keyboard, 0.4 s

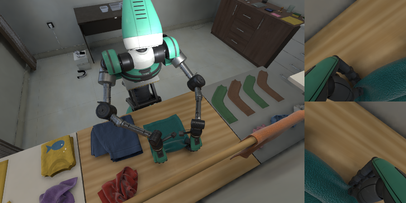R 64 915 279, -4 94 35, 33 34 -88, 0, tips 15 35 125, 21 50 126, 2 49 125, -13 47 122, -28 48 110. L 235 913 335, -21 93 29, -33 -34 88, 6, tips 16 -31 125, 22 -52 126, 8 -52 127, -13 -48 122, -28 -49 109. Base. Camera 1738, 1 80 61, 100 -1 0

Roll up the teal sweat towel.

R> f2 L> f2 x6
